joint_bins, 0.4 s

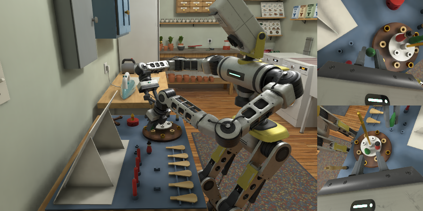R joints 71 70 -71 94 -55 85 -82, 408 -269 160, -14 65 -75, 98 22 0, 35. L joints 60 7 -64 85 -123 77 0, 481 -102 94, 20 -45 -87, -92 -40 0, 24. Torso joints 369. Base. Camera 768 796 562, -32 -88 -35, -94 34 0

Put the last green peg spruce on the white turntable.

128 128 128 128 128 128 128 80 128 116 125 132 149 135 84 0 128 128 128 128
